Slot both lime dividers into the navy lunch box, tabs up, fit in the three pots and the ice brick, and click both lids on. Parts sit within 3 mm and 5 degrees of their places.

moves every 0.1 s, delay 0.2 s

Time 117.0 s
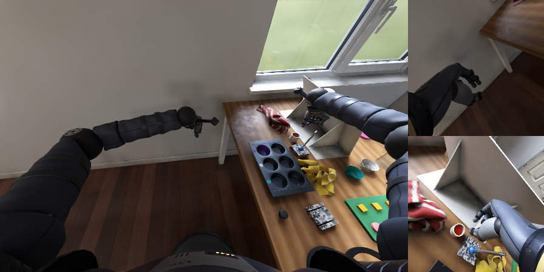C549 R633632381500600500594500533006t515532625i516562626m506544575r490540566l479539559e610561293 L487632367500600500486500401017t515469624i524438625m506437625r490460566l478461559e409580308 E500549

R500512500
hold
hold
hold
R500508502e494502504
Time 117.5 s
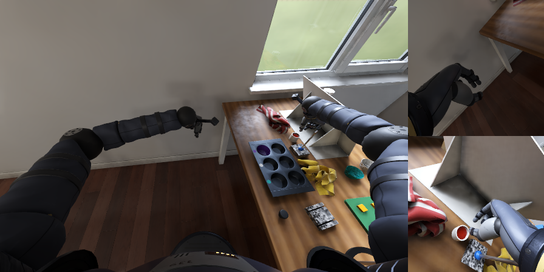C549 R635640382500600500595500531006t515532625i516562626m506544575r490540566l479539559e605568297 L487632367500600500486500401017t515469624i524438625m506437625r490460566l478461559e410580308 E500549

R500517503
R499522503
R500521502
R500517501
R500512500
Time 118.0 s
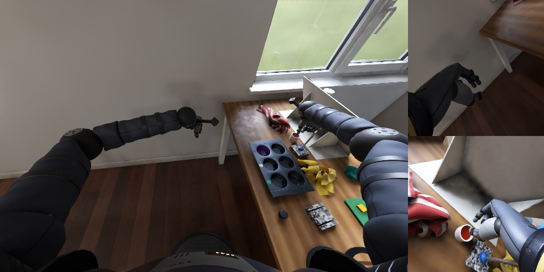C549 R635648383500600500595500531006t515532625i516562626m506544575r490540566l479539559e601571299 L487633367500600500486500401017t515469624i524438625m506437625r490460566l478461559e410581308 E500549

hold
hold
R499500500
hold
Rt499506500i500494500
R500499500t500507500
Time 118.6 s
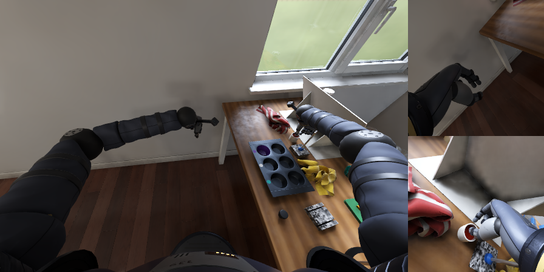C549 R635652383500600500595500531006t515532625i516562626m506544575r490540566l479539559e598575300 L487633367500600500486500401017t515469624i524438625m506437625r490460566l478461559e410581308 E500549

Ri501493500
Rt500506499i501493499
Rt500506499i501494499
Rt500505498i501495498m500500499r500500499
Rt501509497i502491497m500500497r500500497l500500498
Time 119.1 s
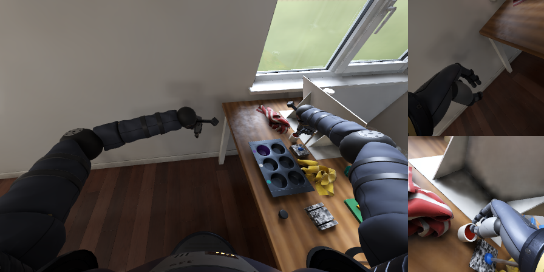C549 R635652383500600500595500531000t515538625i516555626m506544575r490540566l479539559e598575300 L487633367500600500486500401017t515469624i524438625m506437625r490460566l478461559e410581308 E500549

Rt501511495i502488495
Rt501511496m500500497r500500497l501500497
R500498500m500500497r500500497 L498499499
R500491500m500500497l501500498 L491498498
R500481500i502490496m500500497r500500497l500500498 L481496497
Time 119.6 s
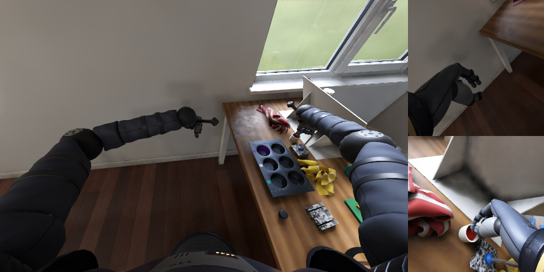C549 R635652383500600500595500531000t515540624i517552625m506544572r490540563l479539557e598575300 L487633367500600500486500401017t515469624i524438625m506437625r490460566l478461559e410581308 E500549

R500469499 L468493495
R497459499500499500500t502511496m500500497r500500497l500500498 L459490494
R488455498500494500500e521471487 L454489493
R477456496500488500500m500500497r500501497l500501498e524470481 L452489492
R465463495500482500500e523475479 L452488493
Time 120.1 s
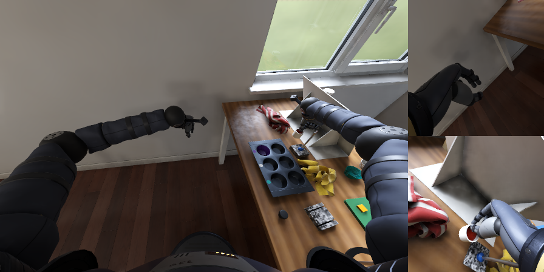C549 R634640383500600500595500532000t515540624i517552625m506544567r490540560l479539554e604568298 L475630365500600500486500401017t515469624i524438625m506437625r490460566l478461559e399579303 E500549

R457470494500477501500m500501497l500501498e519481480 L452489493e465486474
R451476494499473501500e516486481 L452489493
R449480494500470500500r499501499l500501499e513490484 L452489493
R449484494500468500500e510491487 L452489493
R450486494500467501500 L453490493
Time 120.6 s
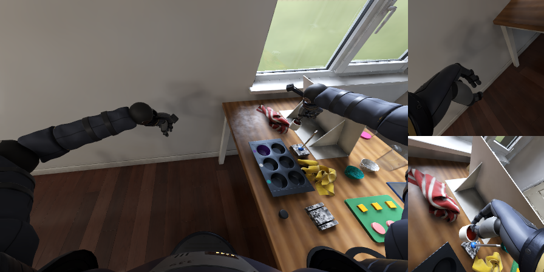C549 R615621381500600500578500563000t515540624i517553625m506545563r490541557l479541551e615556288 L449624362500600500486500401017t515469624i524438625m506437625r490460566l478461559e379572289 E500549

R451487494499467501500t503511496r500502499 L456490493
R453488494500467500500 L461491494
R455488495500467500500 L471493496
R456488495500467501500 L481496498
R456488495500468501500e498495502 L490498499
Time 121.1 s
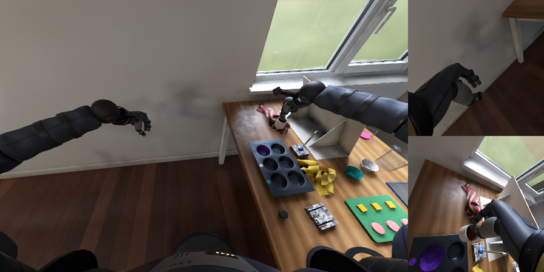C549 R589614378501600500528499596000t515540624i517553625m506545563r490543556l478541551e619553283 L425619358500600500486500401017t515469624i524438625m506437625r490460566l478461559e367567274 E500549

R457489495500468500500e495493506
R457488495499467500500
R456488495499467500500
R456488495500467501500
R456488495500467501500
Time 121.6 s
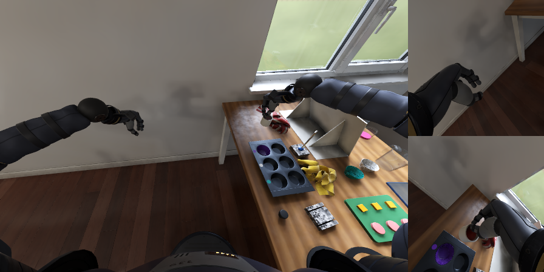C549 R565607375501600500469500595000t516540624i517553625m506545563r490543556l478541551e617550285 L420617357500600500486500401017t515469624i524438625m506437625r490460566l478461559e365566270 E500549

R454488494500467500500
R452487494500467500500
R450487494500467500500e473501524
R449487494500468500500e467499527
R448486493500470500500e464499526
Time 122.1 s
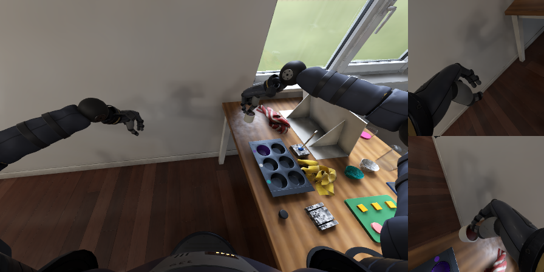C549 R541601372500600500420500560000t516540624i517553625m506545563r490543556l478541551e608552295 L420617357500600500486500401017t515469624i524438625m506437625r490460566l478461559e365566270 E500549

R448486493500472500500e460498525
R451487494500476500500
R455487495500480500500
R466490496501487500500 L500499500
R478494497501492500500
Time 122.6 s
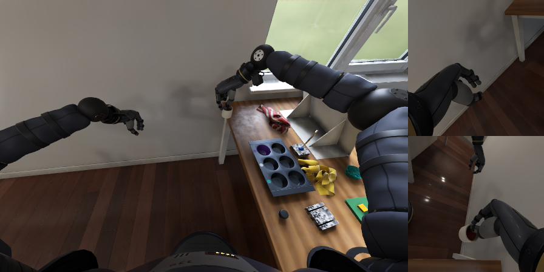C549 R513593369500600500401500511000t516540624i517553625m506545563r490543556l478541551e588551309 L420617357500600500486500401017t515469624i524438625m506437625r490460566l478461559e365566270 E500549

R491497498
hold
R501500500
hold
hold
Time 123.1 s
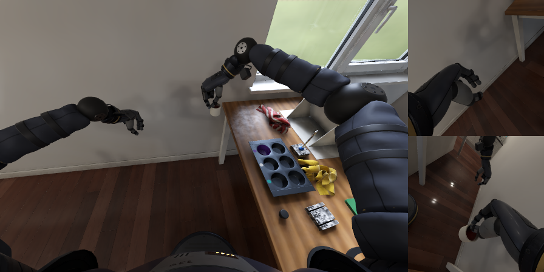C549 R503590367500600501400500496000t516540624i517553625m506545563r490543556l478541551e579550313 L420616357500600500486500401017t515469624i524438625m506437625r490460566l478461559e365566270 E500549

B500500498
B500500494
B499500488
B499500483
Rt504511496 B498500478
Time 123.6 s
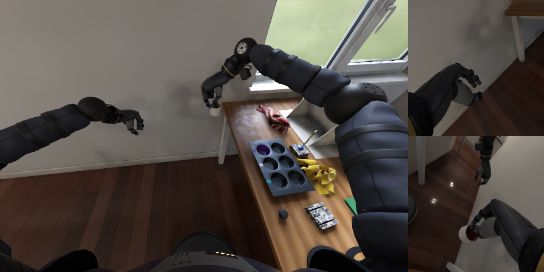C549 R503590367500600501400500497000t516540624i517553625m506545563r490543556l478541551e579550313 L420616357500600500486500401017t515469624i524438625m506437625r490460566l478461559e365566270 E500549

L501499500 B498500474
L501500500 B498500470
R501499500 B498500465
L501500500 B497500461
B497500457
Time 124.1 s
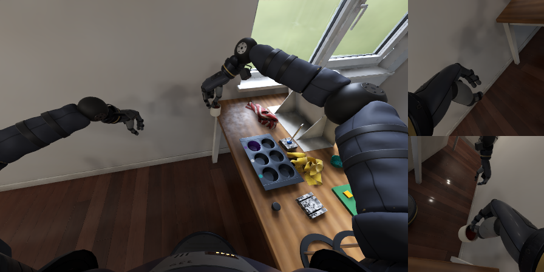C549 R503590367500600501400500497000t516540624i517553625m506545563r490543556l478541551e579550313 L420616357500600500486500401017t515469624i524438625m506437625r490460566l478461559e365566270 E500549

L501499500 B497500453
R501500499 B497500448
B496500444
B496500441
B496500438
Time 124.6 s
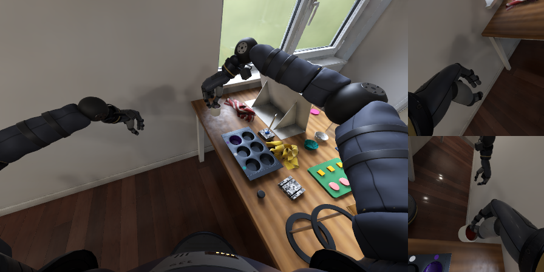C549 R503590367500600501400500497000t516540624i517553625m506545563r490543556l478541551e579550313 L420616357500600500486500401017t515469624i524438625m506437625r490460566l478461559e365566271 E500549

L501499499 B495500435
B495500431
R501499499 B495500428
L501500500 B495500425
B495500423
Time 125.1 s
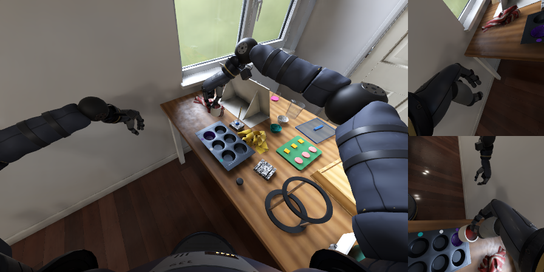C549 R503590367500600501400500497000t516540624i517553625m506545563r490543556l478541551e579550313 L420616357500600500486500401017t515469624i524438625m506437625r490460566l478461559e365566270 E500549

B495500421
B494500419
B494500417
B494500415
B494501414
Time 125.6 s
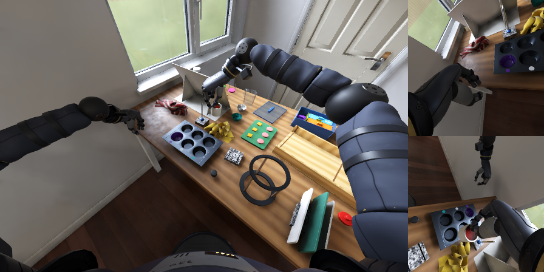C549 R503590367500600500400500497000t516540624i517553625m506545563r490543556l478541551e579550312 L421617357500600500486500401017t515469624i524438625m506437625r490460566l478461559e365566270 E500549

B494501412
B494501412
B494501412
B494501412
B494501411
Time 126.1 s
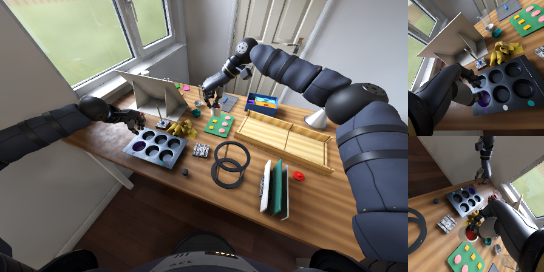C549 R503590367500600500400500497000t516540624i517553625m506545563r490543556l478541551e579550312 L421617357500600500486500401017t515469624i524438625m506437625r490460566l478461559e365566271 E500549

B494501411
B494501412
B494501414
B494501415
B494501416
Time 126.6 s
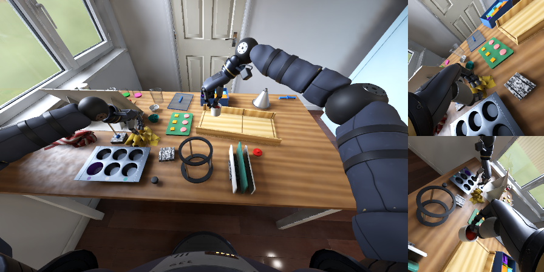C549 R503590367500600500400500497000t516540624i517553625m506545563r490543556l478541551e579550312 L421617357500600500486500401017t515469624i524438625m506437625r490460566l478461559e365566271 E500549

B494501417
B495501419
B495501422
B495501424
B495501426
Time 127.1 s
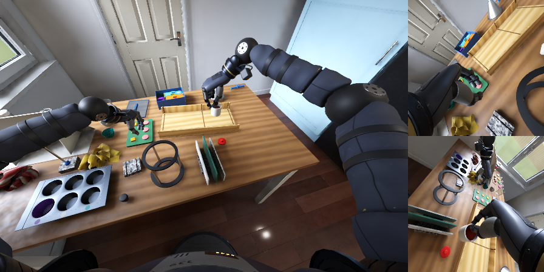C549 R503590367500600501400500497000t516540624i517553625m506545563r490543556l478541551e579550313 L421616358500600500486500401017t515469624i524438625m506437625r490460566l478461559e365566271 E500549

B495501429
B495501432
B496500436
B496501439
R499500500 B496501442
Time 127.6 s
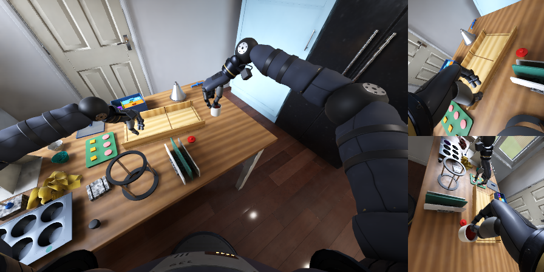C549 R503590367500600501400500497000t516540624i517553625m506545563r490543556l478541551e579550313 L421616357500600500486500401017t515469624i524438625m506437625r490460566l478461559e365566271 E500549

B497501445
L499499499 B497501450
B497501453
B497501457
R499499499 B498501462
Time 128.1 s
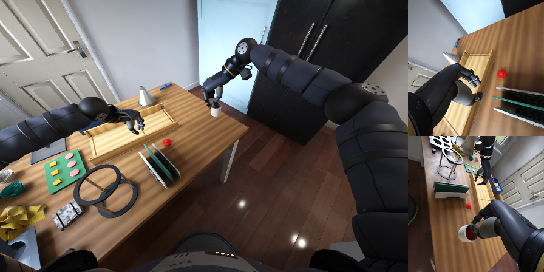C549 R503590367500600501400500497000t516540624i517553625m506545563r490543556l478541551e579550313 L420616357500600500486500401017t515469624i524438625m506437625r490460566l478461559e365566271 E500549

B498501467
B499501471
B499501475
R499500500 L499500499 B499501479
Rt502511496 Le499497498 B499501484
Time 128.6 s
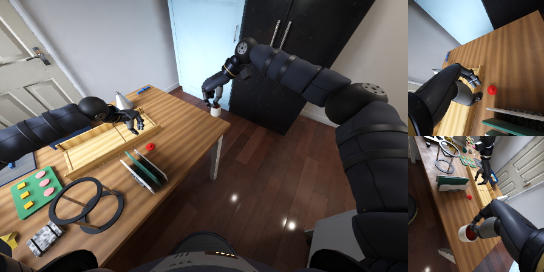C549 R503590367500600501400500497000t516540624i517553625m506545563r490543556l478541551e579550313 L420616357500600500486500401017t515469624i524438625m506437625r490460566l478461559e365566271 E500549

B499501489
B500501494
hold
hold
hold
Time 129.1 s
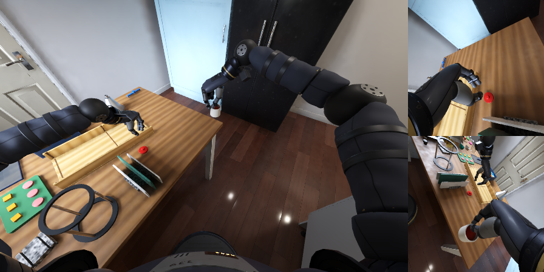C549 R503591367500600501400500497000t516540624i517553625m506545563r490543556l478541551e579551313 L420617357500600500486500401017t515469624i524438625m506437625r490460566l478461559e365566270 E500549

hold
R500499499
hold
hold
B500500500
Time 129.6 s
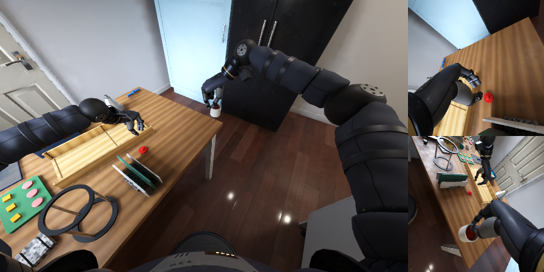C549 R503591367500600501400500497000t516540624i517553625m506545563r490543556l478541551e579551313 L420617357500600500486500401017t515469624i524438625m506437625r490460566l478461559e365566270 E500549

B503500496
B510500489
B518500479
R501502503 B525499466
R502502504 L502502504 B532498455
R504501503 B539497447
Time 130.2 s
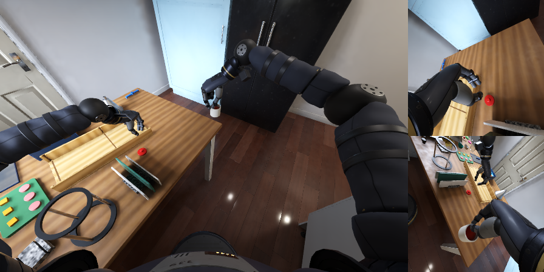C548 R503591368500600501400500497000t516540624i517553625m506545563r490543556l478541551e579551314 L420617358500600500486500401017t515469624i524438625m506437625r490460566l478461559e365566272 E500549

B545497442
L502500501 B551496436
B556495431
R501501501 B560494427
B564494426
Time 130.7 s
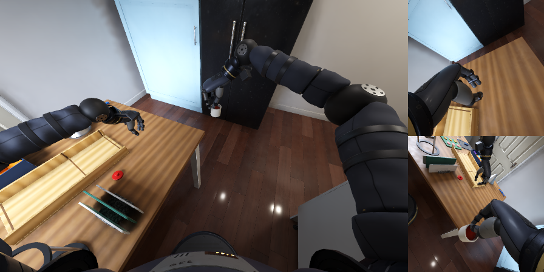C549 R503591368500600501400500497000t516540624i517553625m506545563r490543556l478541551e579551313 L420617358500600500486500401017t515469624i524438625m506437625r490460566l478461559e365566271 E500549

B567494425
L502499500 B569493424
B570493423
B570493425
B569494427
